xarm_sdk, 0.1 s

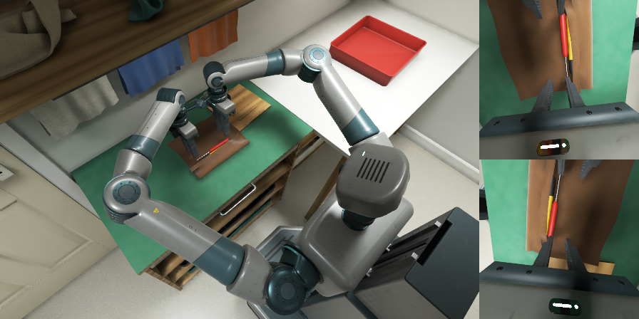R 623 -35 42, -12 3 -99, 99 0 -12, 32. L 627 119 42, -13 -4 -99, -99 0 13, 32. Base. Camera 84 365 903, 39 -35 -85, -67 -74 0
right.set_servo_cartesian([623.2, -35.3, 41.7, -172.8, -1.8, 89.9])
right.set_gripper_position(210)
left.set_servo_cartesian([627.1, 119.4, 41.6, 172.7, -2.1, -90.0])
left.set_gripper_position(209)
base.move(0.0, 0.0, 0.0)

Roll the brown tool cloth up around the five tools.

right.set_servo_cartesian([661.0, -35.7, 44.0, -178.0, -1.7, 90.1])
left.set_servo_cartesian([664.8, 118.8, 43.9, 178.1, -2.0, -90.2])
base.move(0.2, 0.1, 0.0)
